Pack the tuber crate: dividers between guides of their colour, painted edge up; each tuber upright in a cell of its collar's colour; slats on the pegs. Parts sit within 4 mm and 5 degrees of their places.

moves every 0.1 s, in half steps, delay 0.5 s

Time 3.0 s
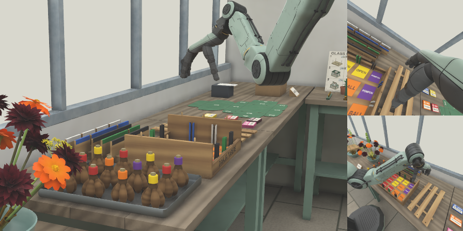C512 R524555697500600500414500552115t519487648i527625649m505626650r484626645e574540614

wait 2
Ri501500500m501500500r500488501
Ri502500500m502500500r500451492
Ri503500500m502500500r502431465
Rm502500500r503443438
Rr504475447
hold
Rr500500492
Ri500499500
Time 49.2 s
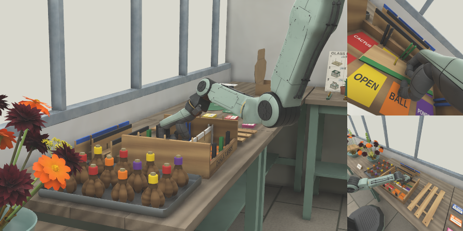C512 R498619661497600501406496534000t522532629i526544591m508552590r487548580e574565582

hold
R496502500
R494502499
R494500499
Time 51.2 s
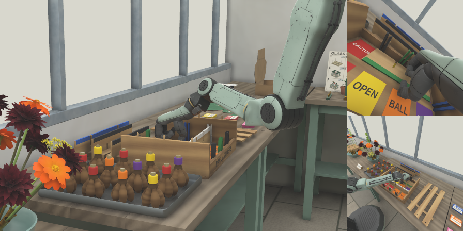C512 R494614660485599505407485534000t522532629i526543587m508552590r487548580e576566579

R492482503505500516500
R492482503505500516500
R492482503505500516500
R489484503504500513500
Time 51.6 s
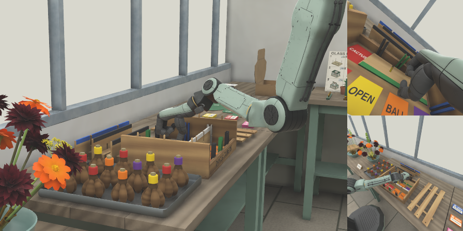C512 R492610661475597509409474533000t522532629i526543587m508552590r487548580e578567576

R488488505503500508500
R487490504
R487492504501500503500
R487494504
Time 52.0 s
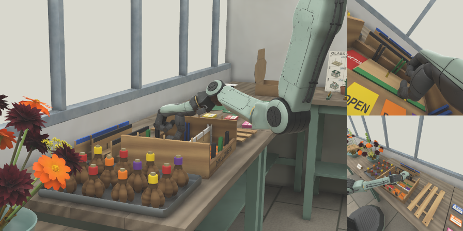C512 R490606662464592513413462531000t522532629i526543587m508552590r487548580e580568574

R488494505
R489496503
R492498503
hold
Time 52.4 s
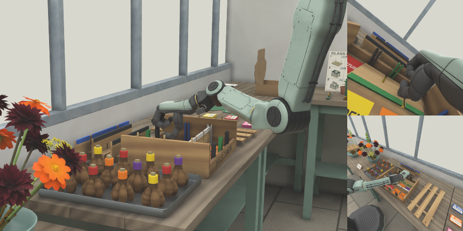C512 R487603663460591514415458531000t522532629i526543587m508552590r487548580e579568575

hold
hold
R510506494497500492500
R521512490495500484500
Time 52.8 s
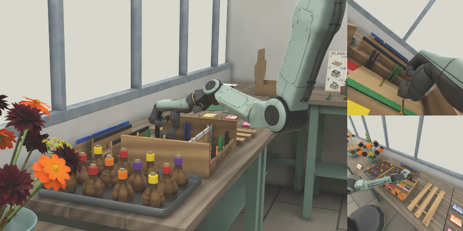C512 R485603664460591514415458531000t522532629i526543587m508552590r487548580e578567577

R529516488493500478500
R534520486492498476500
R531524489492498476500
R524524492492500476500
R514526494493500478500
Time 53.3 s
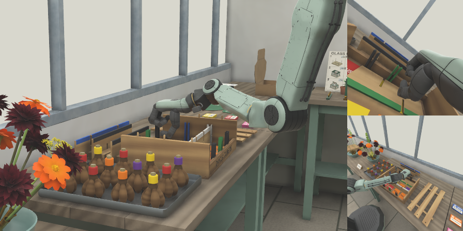C512 R486604663464592513413462531000t522532629i526543587m508552590r487548580e578567576

R509528496494500481500
R508530497494500481500
R505530498495500484500
R503526499
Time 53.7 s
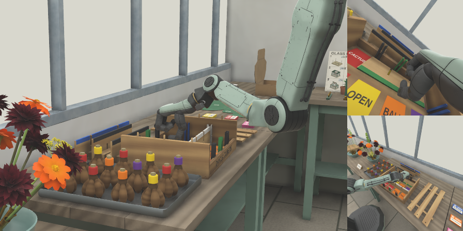C512 R494609660480598507408479533000t522532629i526543587m508552590r487548580e577567577

R501520498499500497500
R498512499
R495504502
R492500503
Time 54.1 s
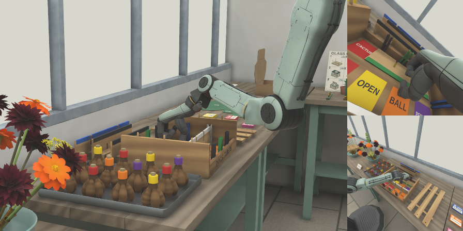C512 R497615659494600502406494533000t522532629i526543587m508552590r487548580e575566580

R492500503
R492500503
R495500502
R496500503
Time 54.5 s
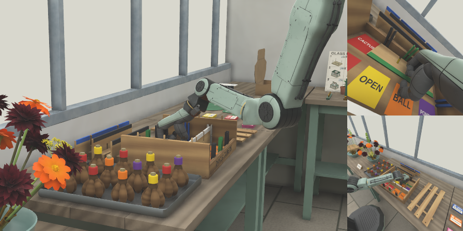C512 R496619659497600501406497533000t522532629i526543587m508552590r487548580e574565580

R496498503
R497498501501500503500
R498496499502500505500
R500492500504500509500
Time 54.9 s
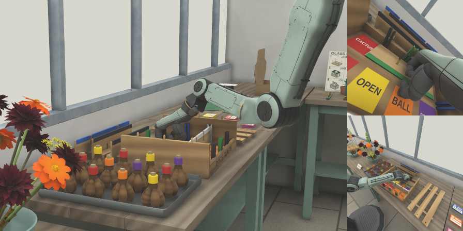C512 R495619659497600501406497533000t522532629i526543587m508552590r487548580e573565581

R499490502505500512500
R500488500505500516500
R497486501506500519500
R497486501507500522500
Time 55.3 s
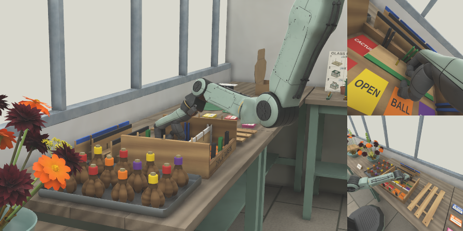C512 R494619660496600502406495533000t522531629i526543587m508552590r487548580e574565581

R497486501507500522500
R497488501506500519500
R497490501505500516500
R497494501503500511500
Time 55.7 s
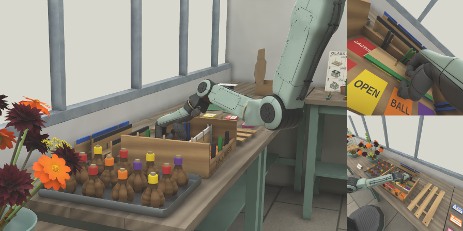C512 R494616660486599505407485533000t523530630i526543587m508552590r487548580e577567577

hold
hold
R500502500
hold
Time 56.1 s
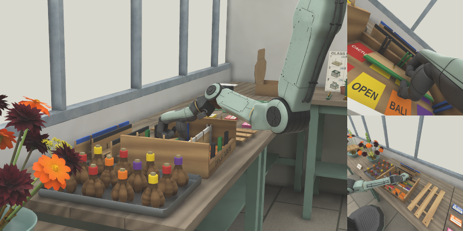C512 R493613660471595510410469532000t522531629i526543587m508552590r487548580e580568574

R500498500501500503500
R498492499503500511500
R498486499507500517500
R498484499509500522500
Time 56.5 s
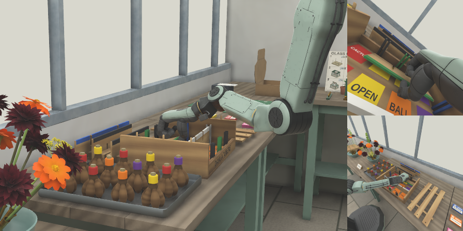C512 R493612660468594511411466531000t522531629i526543587m508552590r487548580e580568573

R497482501508500524500
R496482503508500524500
R495482502507500522500
R493482501506500519500
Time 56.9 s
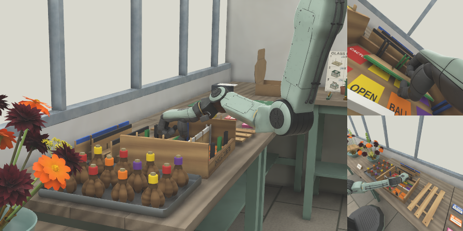C512 R492611660461591514414459530000t522531629i526543587m508552590r487548580e582569572

R492482503507500517500
R489484503505500516500
R488486505503500511500
R489490503503500508500
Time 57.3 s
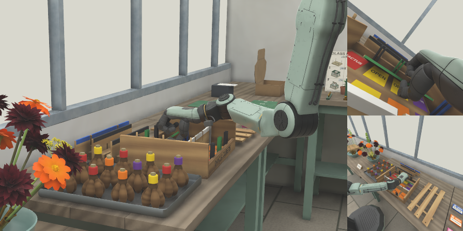C512 R491606661446582519422443527000t522531629i526543587m508552590r487548580e584569569

R489492503
R487494504
R487496504
R487500503
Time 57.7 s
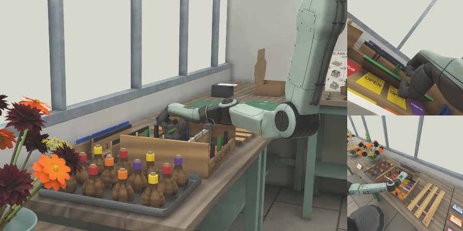C512 R488602662438575522429434525000t522531629i526543587m508552590r487548580e584569569

R489502503
R489502503
R489502503
R491502504
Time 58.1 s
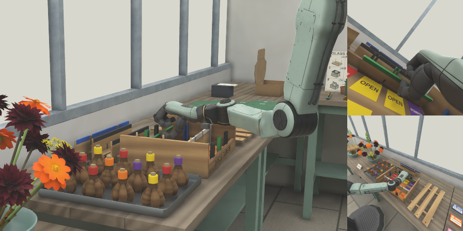C512 R485601663436573523431432524000t522531629i526543587m508552590r487548580e583569571

R494502503
hold
hold
hold
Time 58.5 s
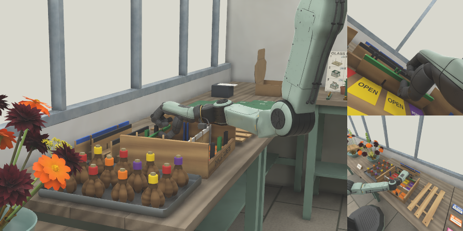C512 R483601663436574523431432524000t522532629i526543587m508552590r487548580e582568572

R496500500
R490500502
R489500503
R492502503
